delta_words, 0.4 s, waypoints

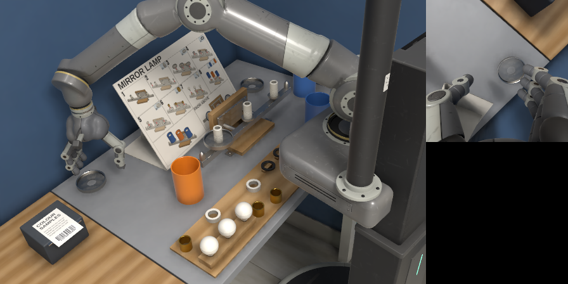R -407 859 1030, -1 100 0, -99 -1 12, 101, tips 0 -63 176, 30 61 178, 0 61 178, -30 61 178. Base. Camera 948, -6 62 78, 100 9 0

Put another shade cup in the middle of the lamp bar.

R left 45 down 35 away 10 ccw 2 tipleft 1 open 1t500499500i500500500m500500500r500500500 B500500500
